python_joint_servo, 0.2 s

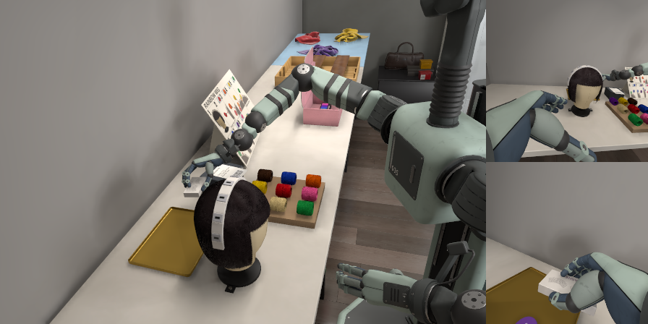R joints 116 47 43 94 4 15 -16, 664 -205 140, 38 60 -70, 92 -33 22, 36, tips 14 17 104, 18 59 104, 3 72 106, -10 73 102. L joints 108 114 92 129 43 -40 -39, 337 284 229, -8 -83 -56, -98 17 -11, 81, tips 13 10 103, 18 -89 104, 3 -90 105, -11 -90 102. Torso joints 640. Base. Camera 580 739 769, -6 -86 -51, -99 12 -8
right.servo_j([2.023, 0.822, 0.746, 1.636, 0.062, 0.259, -0.277])
right.gripper.move(0.036)
right.move_thumb(0.014, 0.017, 0.104)
right.move_index(0.018, 0.059, 0.104)
right.move_middle(0.003, 0.072, 0.106)
right.move_ring(-0.010, 0.073, 0.102)
left.servo_j([1.878, 1.981, 1.601, 2.244, 0.750, -0.701, -0.683])
left.gripper.move(0.081)
left.move_thumb(0.013, 0.010, 0.103)
left.move_index(0.018, -0.089, 0.104)
left.move_middle(0.003, -0.090, 0.105)
left.move_ring(-0.011, -0.090, 0.102)
torso.move(0.640)
base.move(0.000, 0.000, 0.000)

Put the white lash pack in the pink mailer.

right.servo_j([2.112, 1.001, 0.698, 1.815, 0.009, 0.160, -0.400])
right.gripper.move(0.021)
right.move_thumb(0.013, 0.032, 0.101)
right.move_middle(0.004, 0.060, 0.103)
right.move_ring(-0.010, 0.072, 0.102)
left.servo_j([1.877, 1.981, 1.601, 2.245, 0.750, -0.700, -0.683])
left.move_middle(0.003, -0.089, 0.105)
